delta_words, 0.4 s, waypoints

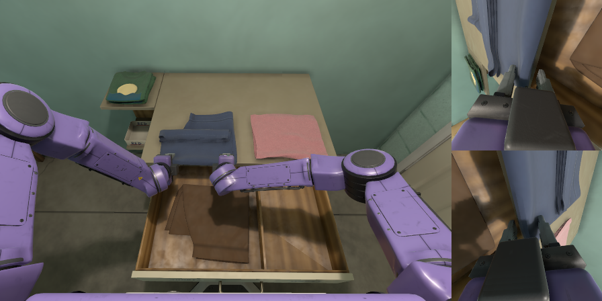R 3 694 432, 1 70 71, 0 -71 70, 46. L -205 694 432, 0 70 72, 0 72 -70, 46. Base. Head 0 55. Camera 1515, 0 82 57, 100 0 0

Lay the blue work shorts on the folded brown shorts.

R away 3 tipnear 1 close 4 L up 1 away 3 tipnear 1 close 4 B500500500
